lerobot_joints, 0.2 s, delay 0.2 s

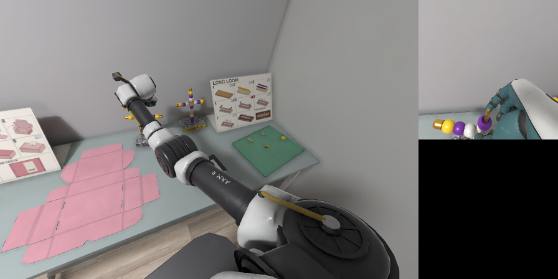R joints 71 -8 40 -15 -64 56, 789 -146 224, 29 35 -89, 77 -63 0, 23, tips 15 20 125, 15 73 126, 7 43 73, -10 40 66, -22 39 59. Torso joints 305. Base. Head -35 41. Camera 94 -51 628, 56 -43 -70, -58 -81 4
{"j1.pos": 71.1, "j2.pos": -8.4, "j3.pos": 40.5, "j4.pos": -15.3, "j5.pos": -64.4, "j6.pos": 56.1, "grip.pos": 24, "thumb_x.pos": 15.0, "thumb_y.pos": 20.5, "thumb_z.pos": 124.8, "index_x.pos": 15.1, "index_y.pos": 73.2, "index_z.pos": 125.8, "middle_x.pos": 6.5, "middle_y.pos": 43.1, "middle_z.pos": 73.5, "ring_x.pos": -9.7, "ring_y.pos": 39.9, "ring_z.pos": 65.9, "little_x.pos": -21.8, "little_y.pos": 39.4, "little_z.pos": 59.1, "t1.pos": 305.3, "forward.pos": 0.0, "left.pos": 0.0, "turn_left.pos": 0.0, "pan.pos": -35.5, "tilt.pos": 41.3}

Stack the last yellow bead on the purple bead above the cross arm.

{"j1.pos": 68.8, "j2.pos": -7.6, "j3.pos": 46.4, "j4.pos": -14.2, "j5.pos": -67.8, "j6.pos": 54.2, "grip.pos": 24, "thumb_x.pos": 15.2, "thumb_y.pos": 19.9, "thumb_z.pos": 124.8, "index_x.pos": 15.1, "index_y.pos": 73.4, "index_z.pos": 125.8, "middle_x.pos": 6.5, "middle_y.pos": 43.2, "middle_z.pos": 74.1, "ring_x.pos": -9.7, "ring_y.pos": 40.0, "ring_z.pos": 66.2, "little_x.pos": -21.5, "little_y.pos": 39.5, "little_z.pos": 58.8, "t1.pos": 305.3, "forward.pos": 0.0, "left.pos": -0.1, "turn_left.pos": 0.0, "pan.pos": -35.6, "tilt.pos": 41.4}
